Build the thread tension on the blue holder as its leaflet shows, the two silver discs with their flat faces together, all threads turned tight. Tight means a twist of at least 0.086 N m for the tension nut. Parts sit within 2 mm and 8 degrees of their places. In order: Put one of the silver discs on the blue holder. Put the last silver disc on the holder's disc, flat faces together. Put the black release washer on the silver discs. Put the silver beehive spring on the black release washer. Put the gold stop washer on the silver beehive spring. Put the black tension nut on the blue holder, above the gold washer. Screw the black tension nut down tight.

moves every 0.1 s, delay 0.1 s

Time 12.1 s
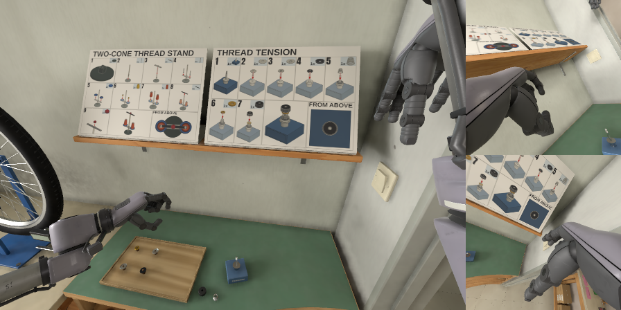C526 R555522318500600500543500590096t515488623i526605624m505606625r484606622l460602603e536538249 L443608364568562539461576448020t516478609i523429609m505457575r489460566l473463559e357593265 E525525

L484536518499483508500
L483539516497485510500
L482540516496487512500
L481540516495489515500
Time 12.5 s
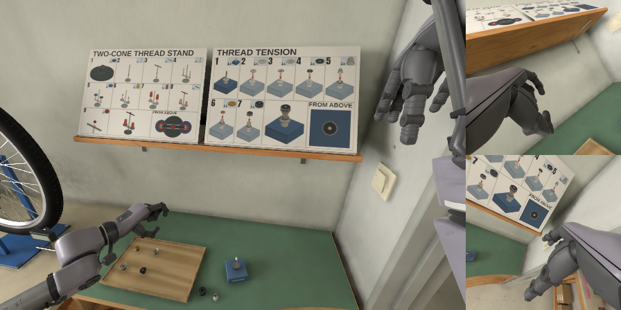C526 R555522318500600500543500590096t515488623i526605624m505606625r484606622l460602603e536538249 L435624372549572549464568436020t515478609i523429609m505457575r489460566l473463559e361613263 E525525

L482540514493492516500
L483538512492495516500
L483538511491497516500
L484536511490500516500
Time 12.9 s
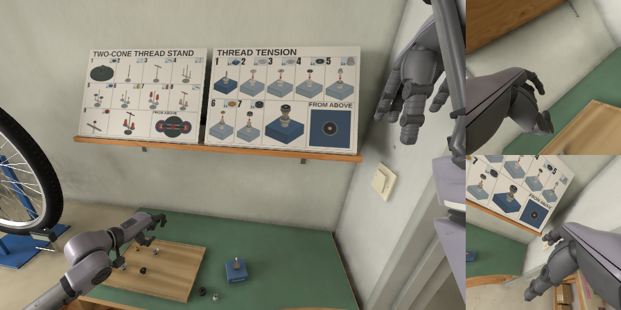C526 R555522318500600500543500590096t515488623i526605624m505606625r484606622l460602603e536538249 L427642377527586543456551426020t515478609i523429609m505457575r489460566l473463559e370627265 E525525

L486533511490502516500
L487530510489505515500
L489527509489507513500
L490524509488508512500
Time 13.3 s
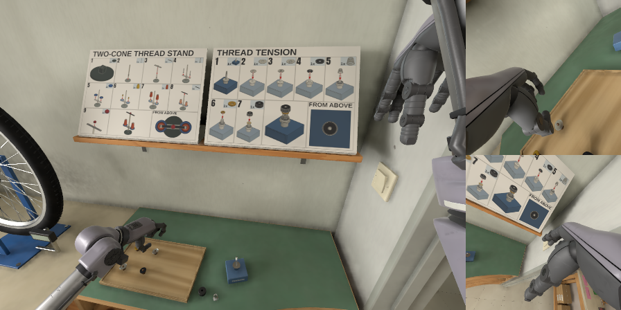C526 R555522318500600500543500590096t515488623i526605624m505606625r484606622l460602603e536538249 L421656380511596527442529424020t515478609i523429609m505457575r489460566l473463559e382634272 E525525

L493520508488509510500
L495515506489511508500
L497512504489512507500
L499508503490511505500
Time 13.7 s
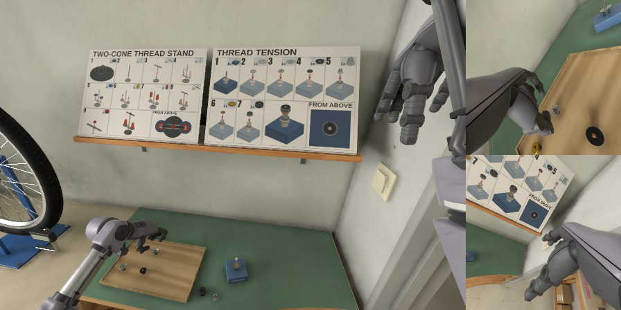C526 R555522318500600500543500590096t515488623i526605624m505606625r484606622l460602603e536538249 L418663382502599510428508431020t515478609i523429609m505457575r489460566l473463559e395633283 E525525

L502504502492509503500
L501503500494507501500
L501501499496505501500
hold
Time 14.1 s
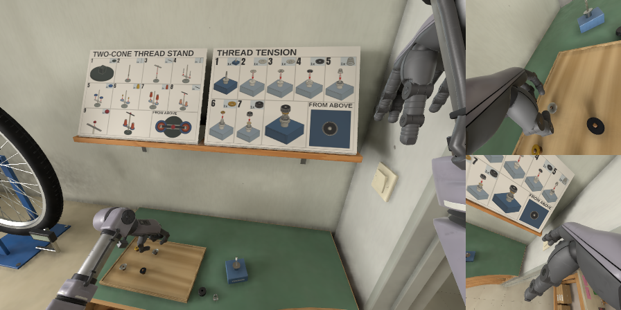C526 R555522318500600500543500590096t515488623i526605624m505606625r484606622l460602603e536538249 L419664382500600500421500439020t516478609i523429609m505457575r489460566l473463559e402630290 E525525

hold
hold
hold
L500500500
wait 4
L500508500
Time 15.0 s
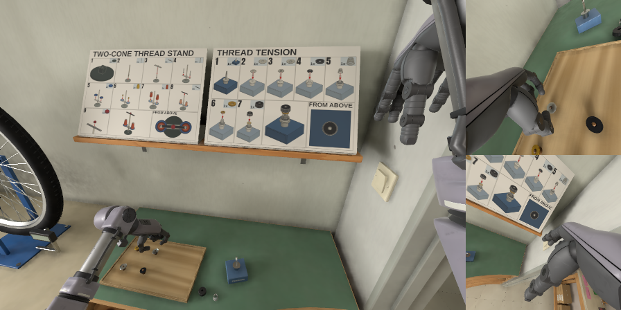C526 R555522318500600500543500590096t515488623i526605624m505606625r484606622l460602603e536538249 L419664382500600500421500439020t516478609i523429609m505457575r489460566l473463559e402630290 E525525

L499515500
L500516500
L500511500
L500506500
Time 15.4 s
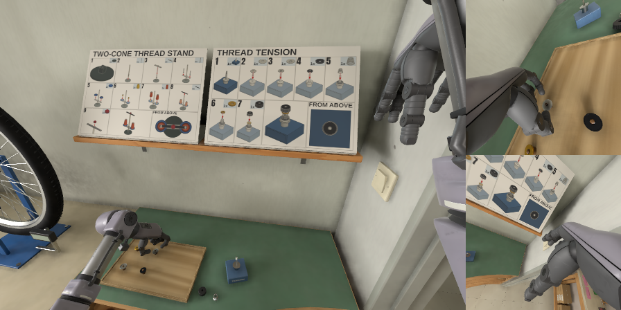C526 R555522318500600500543500590096t515488623i526605624m505606625r484606622l460602603e536538249 L418670382500600500421500439020t516478609i523429609m505457575r489460566l473463559e403631290 E525525

hold
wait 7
Lt500497500i500503500
Lt500494500i499507500
Lt500491500i499510500
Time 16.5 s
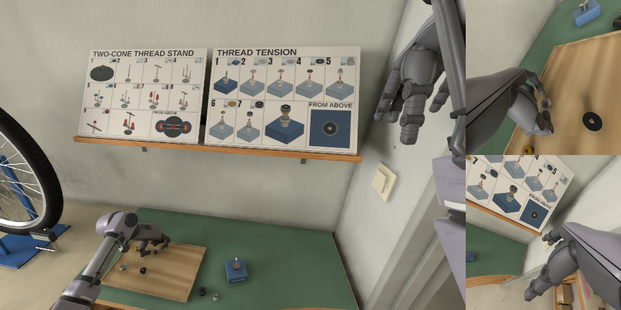C526 R555522318500600500543500590096t515488623i526605624m505606625r484606622l460602603e536538249 L418671382500600500421500439018t516476609i523430609m505457575r489460566l473463559e403631290 E525525

Lt500491500i499507500
Lt500493500i500505500
Lt500505499i500501499
L501501500t501504498i500503498m500500498r500500498l500500498
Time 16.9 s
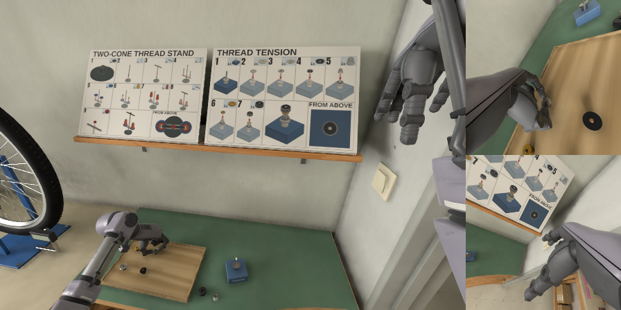C526 R555522318500600500543500590096t515488623i526605624m505606625r484606622l460602603e536538249 L418670382500600500421500439008t515470609i522437610m505457575r489460566l473463559e403631290 E525525

Lt501502498i500504498m500500497r500500497
Lm500500497l500500497
Lt500499500i500502500m500500497r500500497
Lt500499500i500502500m500500497r500500497l500500498
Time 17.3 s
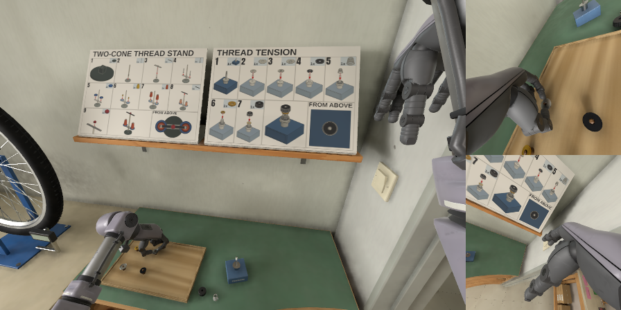C526 R555522318500600500543500590096t515488623i526605624m505606625r484606622l460602603e536538249 L419670382500600500421500439010t516473608i522440608m505457572r489460563l473462557e403631290 E525525

Lt500498500m500500497r500499498l500499498
Li500503500
L500500500
L500499500
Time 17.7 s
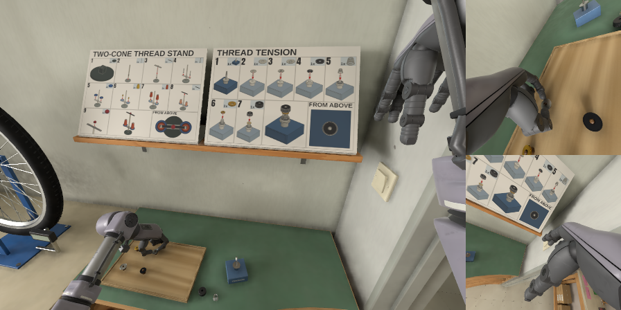C526 R555522318500600500543500590096t515488623i526605624m505606625r484606622l460602603e536538249 L419670382500600500421500439009t516473608i522440609m505456569r489459561l473462555e403631290 E525525

L500493500
L500483500
L505475499
L515473497
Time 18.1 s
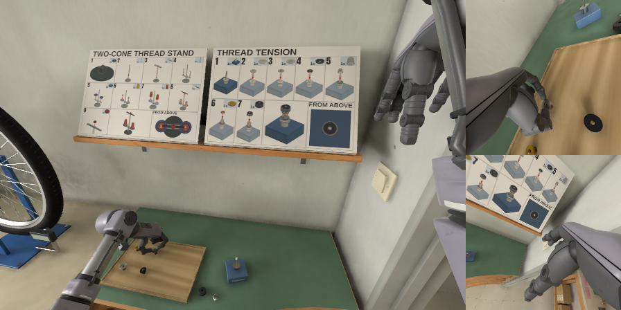C526 R555522318500600500543500590096t515488623i526605624m505606625r484606622l460602603e536538249 L419666382500600500421500439009t516473608i522441610m505457568r488459561l473462555e402630290 E525525

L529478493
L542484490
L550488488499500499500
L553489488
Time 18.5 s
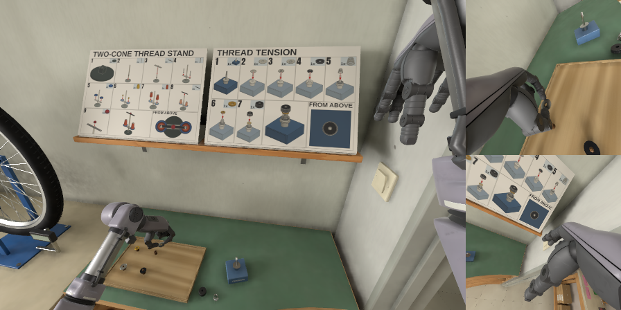C526 R555522318500600500543500590096t515488623i526605624m505606625r484606622l460602603e536538249 L432657379500600500421500439009t516473608i522441610m505457568r488459561l473462555e408634289 E525525

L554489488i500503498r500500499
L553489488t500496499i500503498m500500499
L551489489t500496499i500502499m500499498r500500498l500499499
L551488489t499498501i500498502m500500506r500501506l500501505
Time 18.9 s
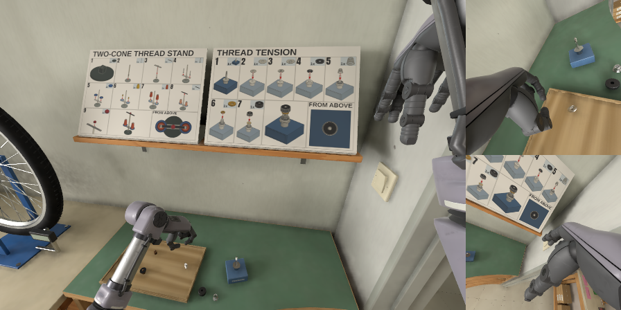C526 R555522318500600500543500590096t515488623i526605624m505606625r484606622l460602603e536538249 L455652374500600500421500439005t516470608i522444608m505456568r488459560l473462555e424639290 E525525

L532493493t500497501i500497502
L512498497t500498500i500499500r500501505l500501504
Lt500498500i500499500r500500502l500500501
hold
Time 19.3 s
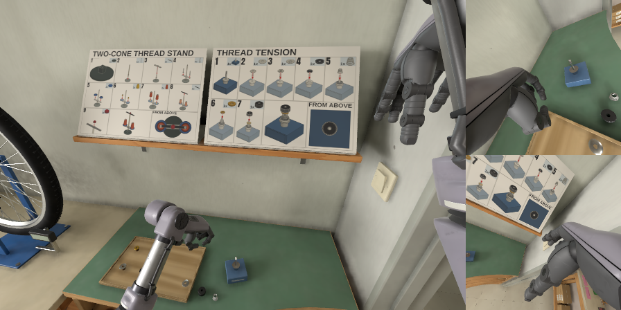C526 R555522318500600500543500590096t515488623i526605624m505606625r484606622l460602603e536538249 L466650371500600500421500439003t516467608i522442609m505457574r489460566l473462559e431640289 E525525

hold
L498503497500497500500t500502500i500497500
L495506493500493500500t500506500i501493500
L493509489500488500500t500509500i501490500
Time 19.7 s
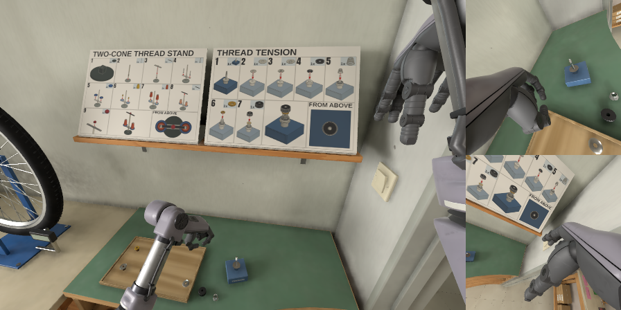C526 R555522319500600500543500590096t515488623i526605624m505606625r484606622l460602603e536538249 L466650371500600500423500437004t515467608i522440609m505457574r489460566l473462559e430642288 E525525

L491512487500485500500t500510502i501491500
L491513485500484500500t500507501
L490514484500483500500t500503500
L490514485500483500500t500501499
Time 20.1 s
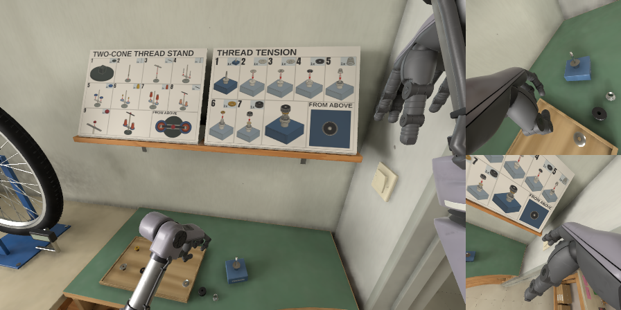C526 R555522318500600500543500590096t515488623i526605624m505606625r484606622l460602603e536538249 L462655365500600500438500422019t515477609i523430609m505457574r489460566l473462559e427650279 E525525

L490514485500483500500
L489514484500485501500
L489515484500486501500
L490515485500488500500
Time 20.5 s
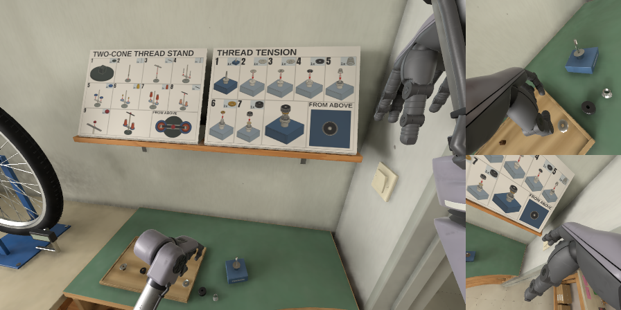C526 R555522318500600500543500590096t515488623i526605624m505606625r484606622l460602603e536538249 L457661358500600500458500409020t515478608i523430609m505457574r489460566l473462559e425656270 E525525

L492513487500490500500
L494510491500493500500
L496506495499496500500
L498503497
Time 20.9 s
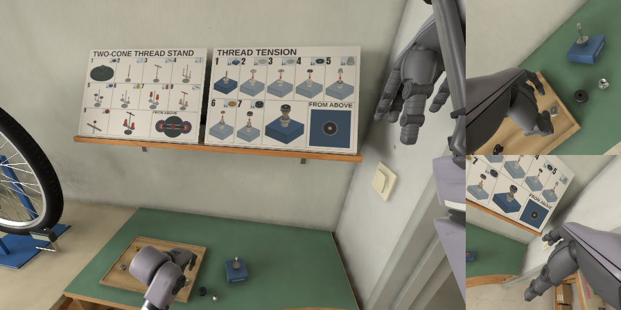C526 R555522318500600500543500590096t515488623i526605624m505606625r484606622l460602603e536538249 L454666353500600500471501404020t515478608i523430609m505457574r489460566l473462559e424659264 E525525

L499501499
hold
hold
hold
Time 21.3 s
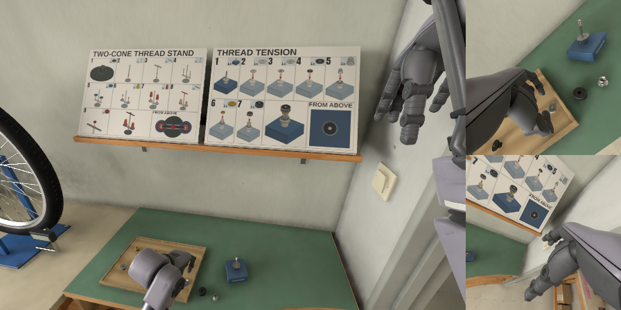C526 R555522318500600500543500590096t515488623i526605624m505606625r484606622l460602603e536538249 L454667353500600500471500404020t515478608i523430609m505457574r489460566l473462559e423659264 E525525

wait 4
L501506500
L501511500
L501512499
L501509500
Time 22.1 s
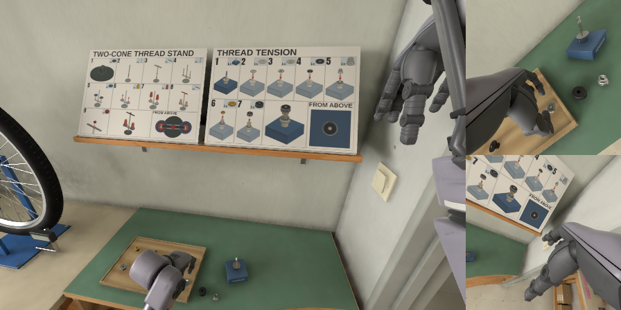C526 R555522318500600500543500590096t515488623i526605624m505606625r484606622l460602603e536538249 L454670353500600500471500404020t515478608i523430609m505457574r489460566l473462559e424660263 E525525

L501505500
hold
hold
hold
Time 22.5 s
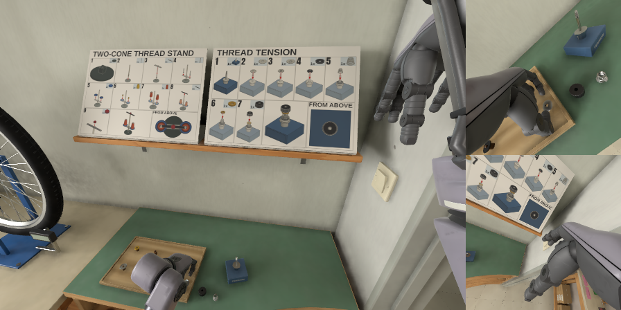C526 R555522318500600500543500590096t515488623i526605624m505606625r484606622l460602603e536538249 L454671353500600500471500404020t515478608i523430609m505457574r489460566l473462559e424661262 E525525

L500501500
L500503500
L500504500
L500503500501500501500
L500503500
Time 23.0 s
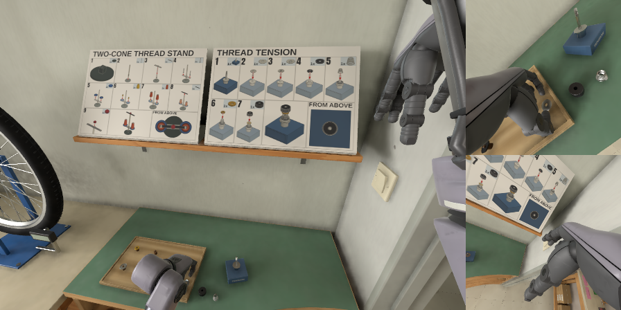C526 R555522318500600500543500590096t515488623i526605624m505606625r484606622l460602603e536538249 L454673353500600500471500404020t515478608i523430609m505457574r489460566l473462559e424661261 E525525

L500503500
hold
L500500500
Li500499501
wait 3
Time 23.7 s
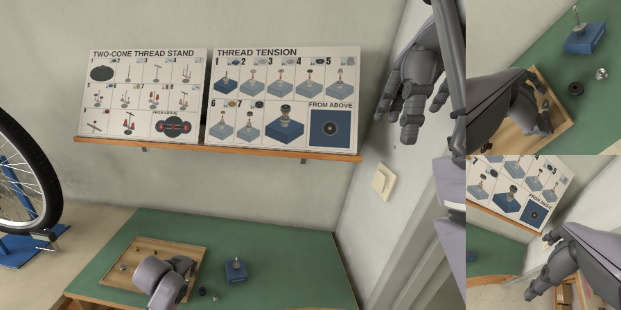C526 R555522318500600500543500590096t515488623i526605624m505606625r484606622l460602603e536538249 L454673353499600501471500404020t515478608i523430610m505457574r489460566l473462559e425661261 E525525

hold
Lt500498500i500502500
Lt500494500i499505500
Lt500491500i499509500
Lt500492500
Lt500500499i500501499m500500499r500500499
Lt501500499i500501499m500500497r500500497l500500498
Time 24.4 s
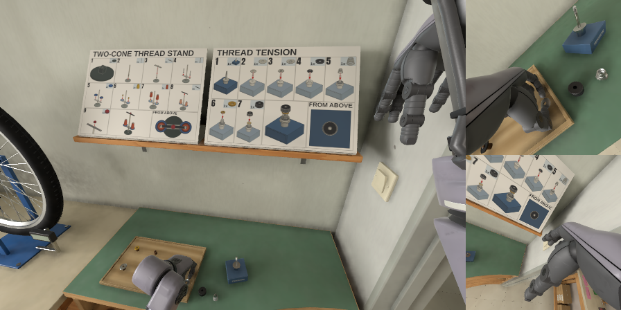C526 R555522318500600500543500590096t515488623i526605624m505606625r484606622l460602603e536538249 L454673353499600501471500404009t515470609i522437610m505457574r489460566l473462559e425661261 E525525

Li500501498
Lt500498499i500503499m500500497r500500497l500500497
Lt500497499i500503499m500500497r500500497
L499501500i500503500m500500497l500500498
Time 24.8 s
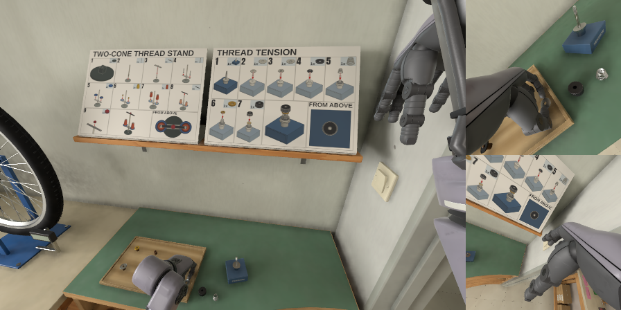C526 R555522318500600500543500590096t515488623i526605624m505606625r484606622l460602603e536538249 L454673353499600501471500404008t516470607i522438608m505456571r489460563l473462557e425661261 E525525

Lt500497500i500503500m500500497r500500497l500500498
L500502500m500500497r500500497l500500498
Lt501496499m500500497l500499498
Li500503499r500499498
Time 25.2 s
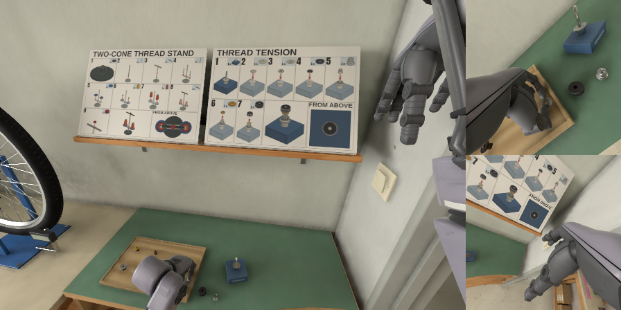C526 R555522318500600500543500590096t515488623i526605624m505606625r484606622l460602603e536538249 L454673353499600501471501404008t515470608i522439609m505456567r489460559l473462554e424661261 E525525

Lt501496499m500499498l500499499
Lr500498499l500499499
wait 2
L500500499
L500498499
L500496500
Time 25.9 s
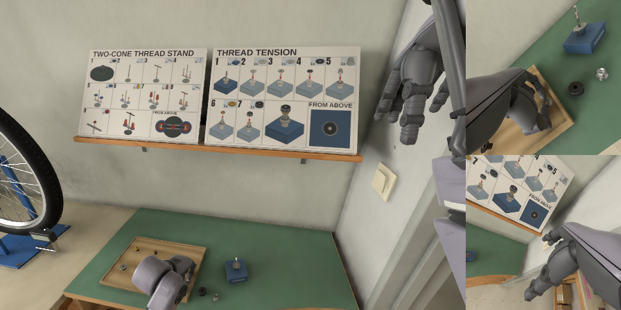C526 R555522318500600500543500590096t515488623i526605624m505606625r484606622l460602603e536538249 L454673353499600500471500404008t516470608i522439609m505455564r488458557l472461552e424661261 E525525

L500493500
L500492500
L500492500
L500495500
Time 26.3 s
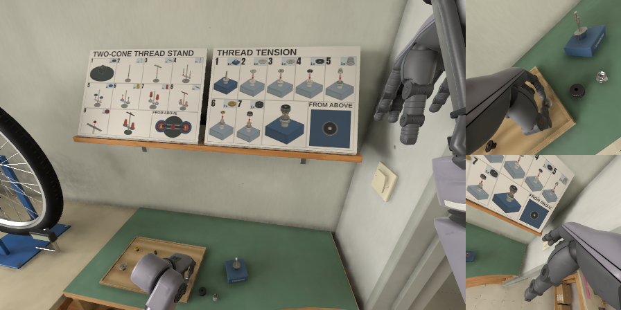C526 R555522318500600500543500590096t515488623i526605624m505606625r484606622l460602603e536538249 L454670353499600501471500404008t516470608i522439609m505455564r488458557l472461552e424661262 E525525

hold
hold
L500498500i500504498
L500495501
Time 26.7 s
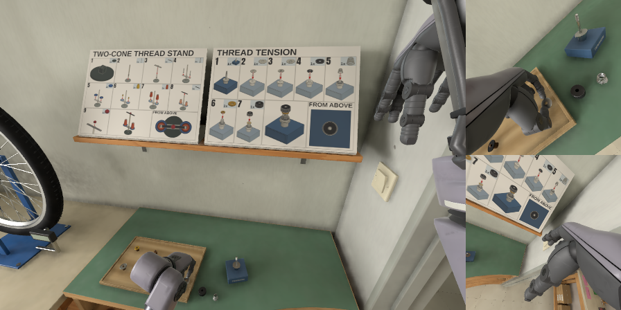C526 R555522318500600500543500590096t515488623i526605624m505606625r484606622l460602603e536538249 L454669353499600500471500404008t516470608i522439609m505455564r488458557l472461552e424660263 E525525

L500487501
L501480501
L507474502500503500500
L514473503499507500500
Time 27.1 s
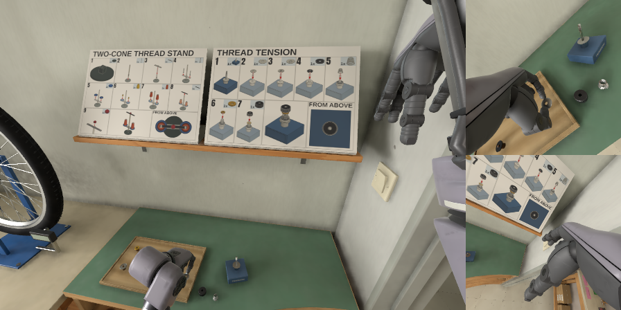C526 R555522318500600500543500590096t515488623i526605624m505606625r484606622l460602603e536538249 L455662353499600501470501405008t516470608i522439609m505455564r488458557l472461552e426658266 E525525

L525476506499511499500
L533481509500515499500
L537484509500517500500
L537484509500517500500
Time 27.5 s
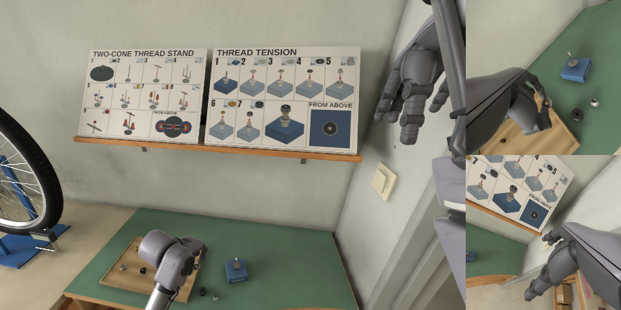C526 R555522318500600500543500590096t515488623i526605624m505606625r484606622l460602603e536538249 L468653356500600500452500413008t516470608i522439609m505455564r488458557l472461552e437653274 E525525

L537483510500517500500
L538485510500517500500
L538489510500516499500
L538494510500515499500
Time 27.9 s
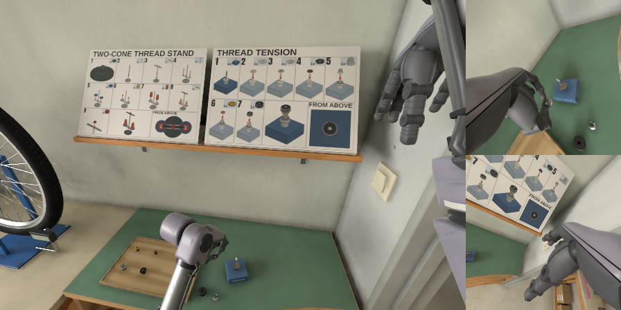C526 R555522318500600500543500590096t515488623i526605624m505606625r484606622l460602603e536538249 L484647361500600500431500427008t516470608i522439609m505455564r488458557l472461552e451645281 E525525

L534499509500512500500
L529503507500509500500
L520503504500506500500
L512502503500503499500
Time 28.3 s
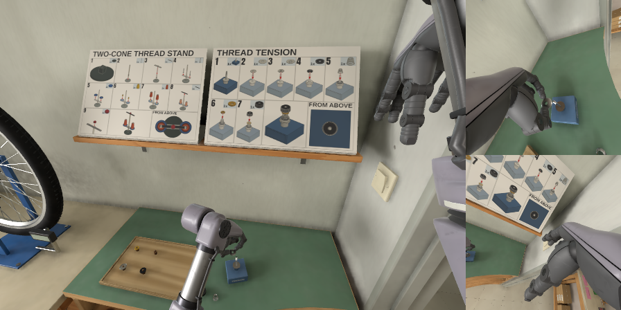C526 R555522318500600500543500590096t515488623i526605624m505606625r484606622l460602603e536538249 L496647364500600499421499438008t516470608i522439609m505455564r488458557l472461552e459639284 E525525

L506501502
L502501501501500500500
hold
L499500500500500500500
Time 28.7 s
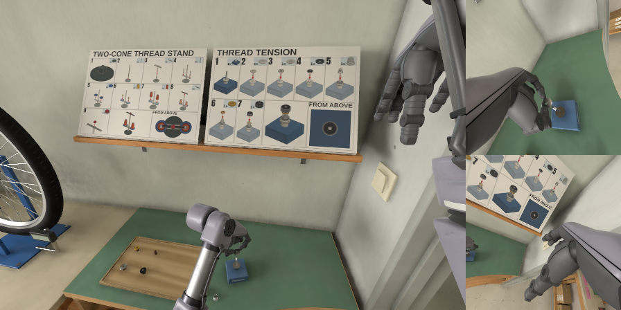C526 R555522318500600500543500590096t515488623i526605624m505606625r484606622l460602603e536538249 L498647364500600500421500439008t516470608i522439609m505455564r488458557l472461552e460639284 E525525

hold
L500500500
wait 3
L500506499
L500512499
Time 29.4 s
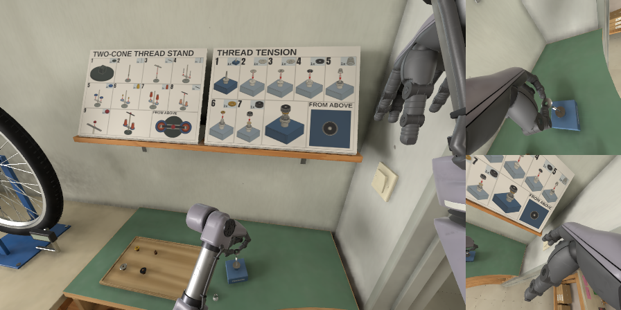C526 R555522318500600500543500590096t515488623i526605624m505606625r484606622l460602603e536538249 L498648364500600500421500439008t516470608i522439609m505455564r488458557l472461552e460639284 E525525

L500514499
L500511499
L500508500
L500506500
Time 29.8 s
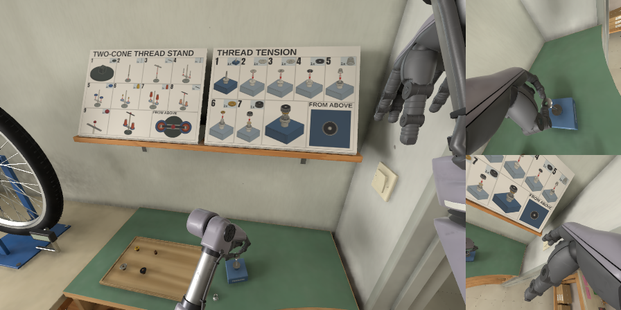C526 R555522318500600500543500590096t515488623i526605624m505606625r484606622l460602603e536538249 L498653364500600500421500439008t516470608i522439609m505455564r488458557l472461552e459641282 E525525

L500503500
L500501500
hold
hold
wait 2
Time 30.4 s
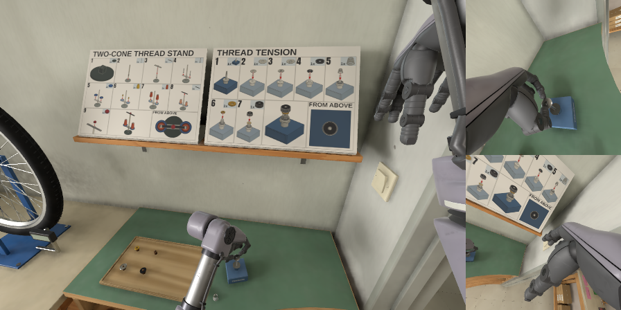C526 R555522318500600500543500590096t515488623i526605624m505606625r484606622l460602603e536538249 L498654364500600500421500439008t516470608i522439609m505455564r488458557l472461552e459642282 E525525

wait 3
L500505500
L500510499
L500513499
L500513500
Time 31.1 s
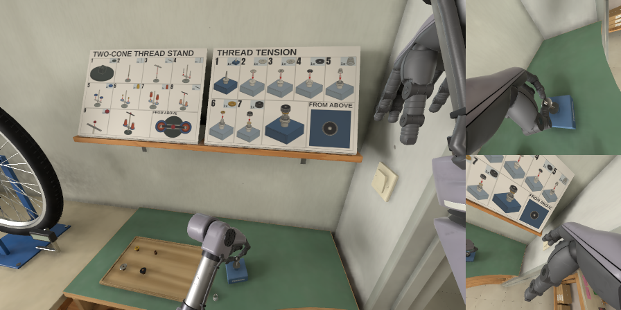C526 R555522318500600500543500590096t515488623i526605624m505606625r484606622l460602603e536538249 L498657364500600500421500439008t516470608i522439609m505455564r488458557l472461552e459643281 E525525

L500514500
L500513500
L500511500
L501508500
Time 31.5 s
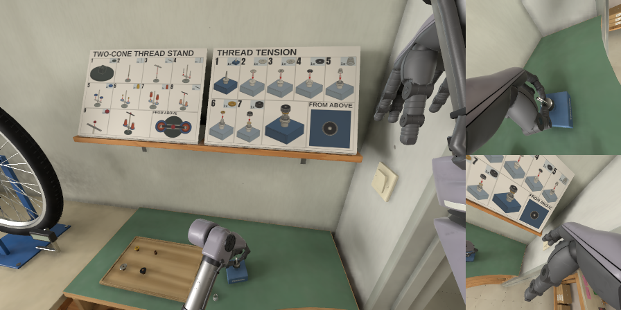C526 R555522318500600500543500590096t515488623i526605624m505606625r484606622l460602603e536538249 L498663364500600500421500439008t516470608i522439609m505455564r488458557l472461552e458644280 E525525

L501505500
L500502500
hold
hold
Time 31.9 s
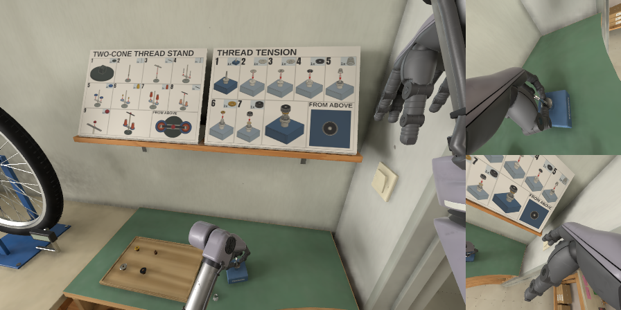C526 R555522318500600500543500590096t515488623i526605624m505606625r484606622l460602603e536538249 L498664364500600500421500439008t516470608i522439609m505455564r488458557l472461552e458645279 E525525

Lt501498499i500502499
Lt499500500i500501500
Lt500501500i500499500
hold
Lt500502500i500498500
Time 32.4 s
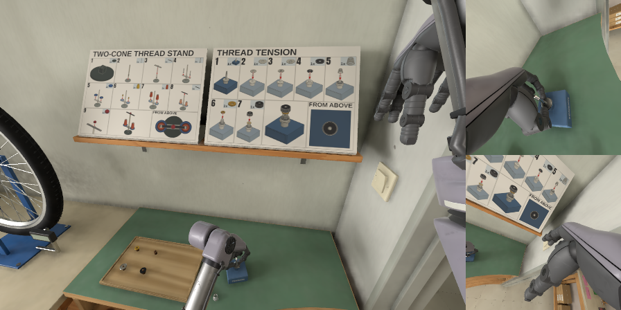C526 R555522318500600500543500590096t515488623i526605624m505606625r484606622l460602603e536538249 L498664364500600500421500439009t515471608i522438609m505455564r488458557l472461552e458645279 E525525

Lt500504500i500495500m500501504r500501503l500501503
Lt500507501i501492500m500500506r500501505l500501504
Lt500506500m500500506r500502506l500501505
Lt500503500i500496501m500500506r500501505l500501504
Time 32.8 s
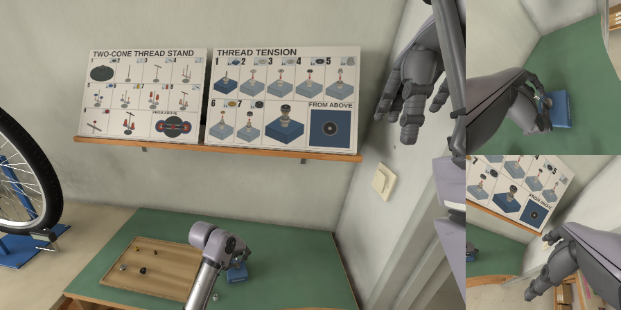C526 R555522318500600500543500590096t515488623i526605624m505606625r484606622l460602603e536538249 L498664364500600500421500439019t515477609i523431609m505456570r489459562l473462556e458645279 E525525

Lr500501504
Ll500500502
Ll500500501
L500493500
L500482500
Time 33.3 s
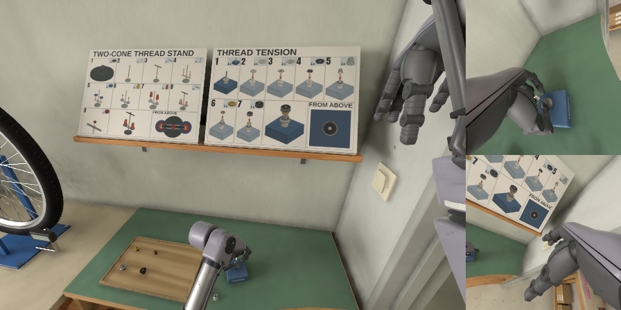C526 R555522318500600500543500590096t515488623i526605624m505606625r484606622l460602603e536538249 L498664364500600500421500439020t515477608i523430610m505456574r489460566l473462559e458645279 E525525

L500469500
L499460500m500500501
L490464501499496500500
L474477501499489500500
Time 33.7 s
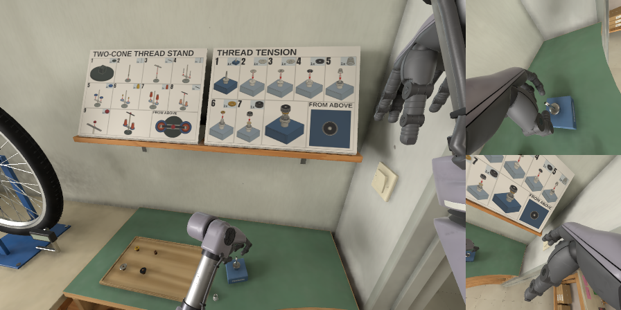C526 R555522318500600500543500590096t515488623i526605624m505606625r484606622l460602603e536538249 L498650364501600500421500438020t515478608i523430610m505456574r489460566l473462559e459640284 E525525

L461493500499484500500
L456503499500483500500
L456506501500482500500
L455507501500481501500
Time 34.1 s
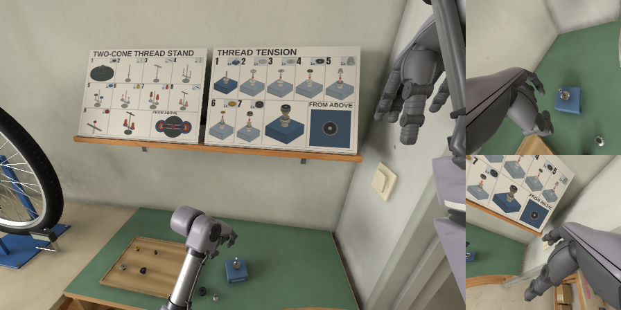C526 R555522318500600500543500590096t515488623i526605624m505606625r484606622l460602603e536538249 L481647364501600500437500422020t515478608i523430610m505456575r489460566l473462559e447645282 E525525

L455507501500481501500
L456508500500482500500
L456508500500482500500
L455507500500481500500
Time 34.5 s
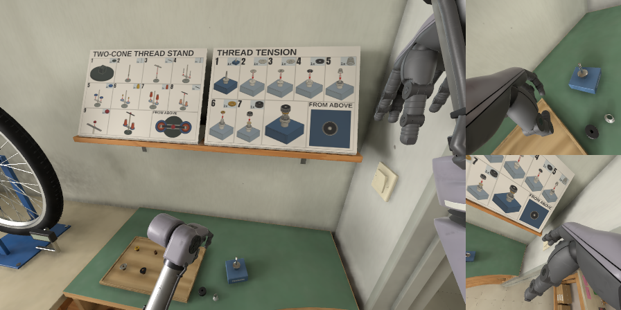C526 R555522318500600500543500590096t515488623i526605624m505606625r484606622l460602603e536538249 L462650364501600500461500408020t515478608i523430610m505456575r489460566l473462559e432650279 E525525

L456507501500482501500
L455507501500482501500
L456507501500481500500
L456507500500481500500
